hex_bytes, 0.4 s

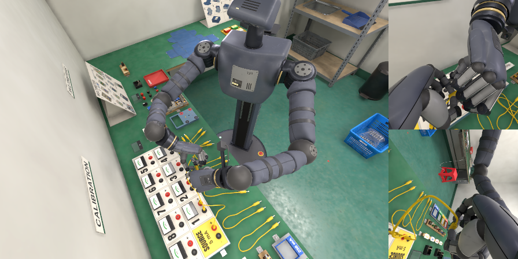R -48 677 304, 23 72 -65, 95 -2 31, 8, tips 17 30 107, 18 63 108, 6 43 74, -10 40 66, -21 39 60. L -50 689 300, -15 82 55, 96 0 27, 0, tips 18 -36 105, 19 -56 107, 7 -45 63, -11 -43 56, -22 -42 51. Base. Camera 975, -7 81 59, 100 9 0

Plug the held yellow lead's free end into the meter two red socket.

8027FD804800800800FB88007EA7FB8017BD7FC800800800800800800800800800800800800800800800FFF800800800800800800800800800800800800800800800800800800
